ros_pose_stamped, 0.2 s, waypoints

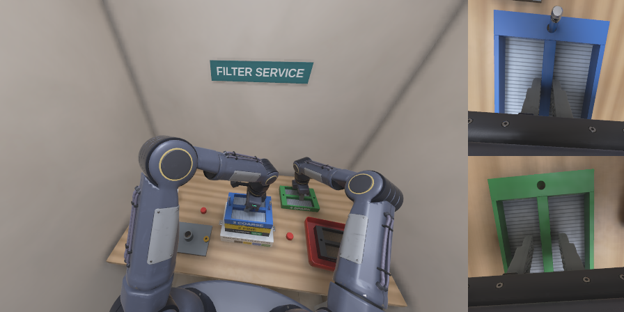R 607 -285 823, 0 -21 -98, -100 -1 1, 34. L 423 1 947, -1 21 -98, 100 1 -1, 13. Base. Camera 59 10 1539, 75 10 -65, 13 -99 0
right_pose: {position: {x: 0.6074, y: -0.2854, z: 0.8231}, orientation: {x: 0.706, y: -0.700, z: 0.071, w: 0.075}}
right_gripper: {position: 0.0343}
left_pose: {position: {x: 0.4229, y: 0.0008, z: 0.9474}, orientation: {x: -0.701, y: -0.706, z: -0.070, w: 0.079}}
left_gripper: {position: 0.0133}
base: {forward: 0.0000, left: 0.0000, turn_left: 0.000}

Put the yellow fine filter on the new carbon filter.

right_pose: {position: {x: 0.6074, y: -0.2857, z: 0.8131}, orientation: {x: 0.706, y: -0.700, z: 0.072, w: 0.075}}
left_pose: {position: {x: 0.4228, y: 0.0012, z: 0.9407}, orientation: {x: -0.701, y: -0.706, z: -0.070, w: 0.078}}
left_gripper: {position: 0.0073}
